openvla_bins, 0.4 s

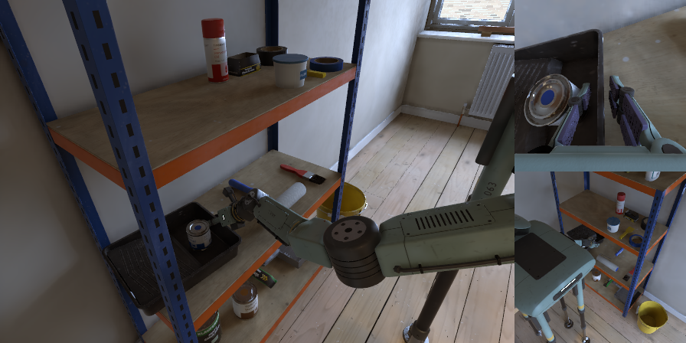R -143 170 1020, -61 33 73, 72 -16 67, 30. Camera 739, -4 -84 -54

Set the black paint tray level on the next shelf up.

127 130 130 128 128 128 64
